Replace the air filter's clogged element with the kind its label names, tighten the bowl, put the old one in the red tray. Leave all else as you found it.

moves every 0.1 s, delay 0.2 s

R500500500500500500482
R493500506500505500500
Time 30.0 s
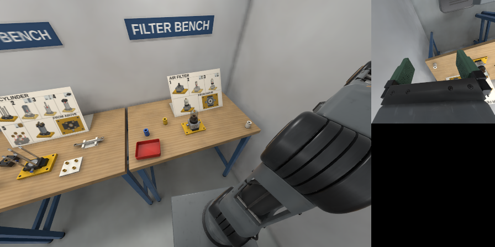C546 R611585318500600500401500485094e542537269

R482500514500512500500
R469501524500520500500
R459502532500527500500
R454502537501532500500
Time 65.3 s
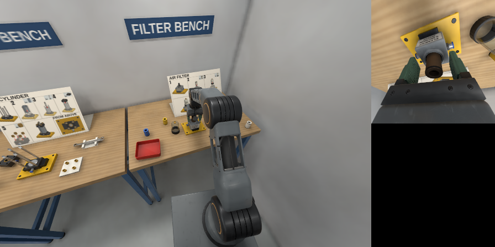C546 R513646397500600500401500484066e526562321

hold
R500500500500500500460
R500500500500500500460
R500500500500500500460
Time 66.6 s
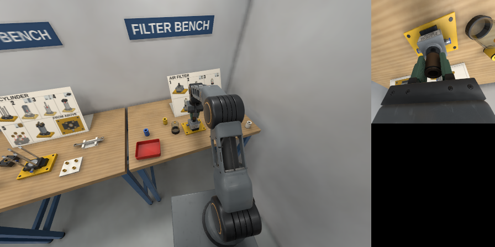C546 R511635396500600500402500482030e526558317

R457475470500489500500
R452486467500488500500
R450493465499488500500
R449499464499489501500
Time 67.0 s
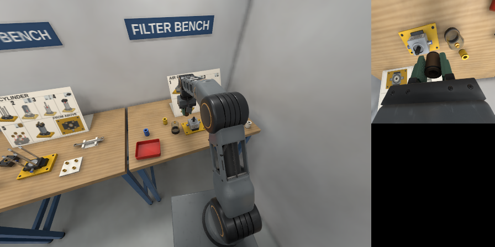C546 R495622385500600501406500467030e521551306

R449503465500489501500
R450507466500488500500
R451512466499488500500
R451518466499488501500
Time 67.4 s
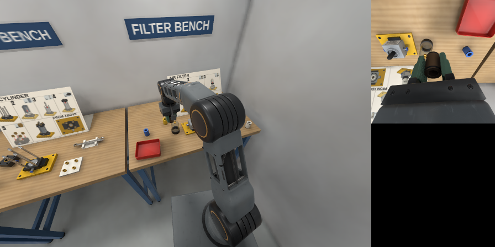C546 R473623370500600500413500451030e514548299

R454523468500489501500
R458531471500489500500
R462539475500489500500
R471548481500489501500
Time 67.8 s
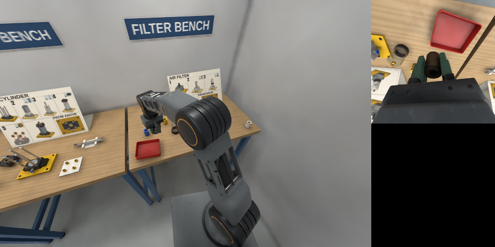C546 R453633356500600500423500437030e505551297

R481553487500491501500
R491548494500495501500
R497538499
R500525500
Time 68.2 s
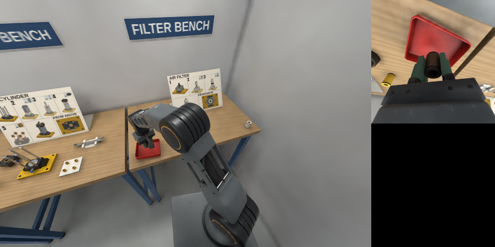C546 R444652350500600500431500428030e498556299

R501514500500500500500
R501505501
hold
hold
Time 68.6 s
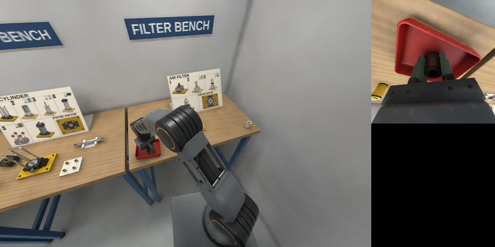C546 R444661350500600500431500427030e494560303

R501502500500500500526
hold
hold
hold
hold
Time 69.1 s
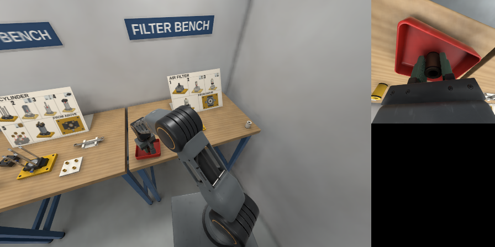C546 R444661349500600500431499427039e494560303

hold
R500496501
R500484500
R504471501
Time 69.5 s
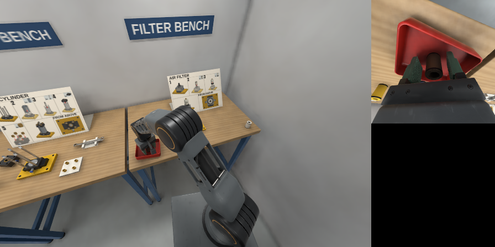C546 R444661350500600500431500427056e495560303

R518465505500501500500
R535468510500504499500
R549477515500510500500
R556486517500515500500
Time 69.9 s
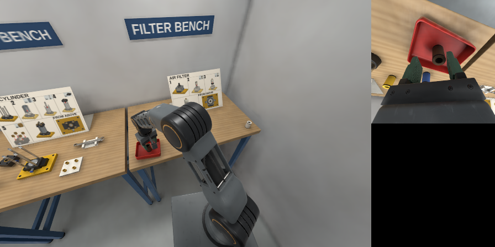C546 R451648352500600500430500429056e502553299

R559492518500517500500
R559494518500518499500
R558496518500518499500
R558497518500518499500
